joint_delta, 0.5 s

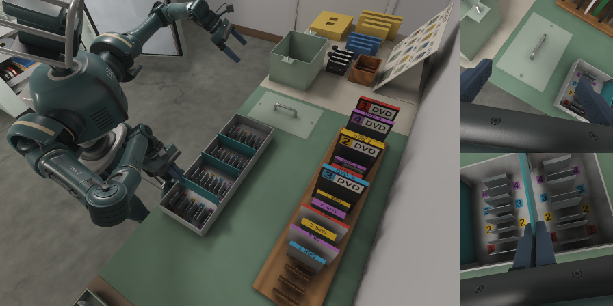R joints 94 27 -112 136 -131 99 132, 376 -118 96, 59 -20 -78, -33 -94 0, 3. L joints 85 84 -63 119 -106 73 36, 483 381 294, 70 0 -71, -1 -100 0, 110. Torso joints 409. Base. Camera 708 -553 892, -20 58 -79, 97 23 -7

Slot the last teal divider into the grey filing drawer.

R458472441476426495538497 L499501499501500498500500 B500500500
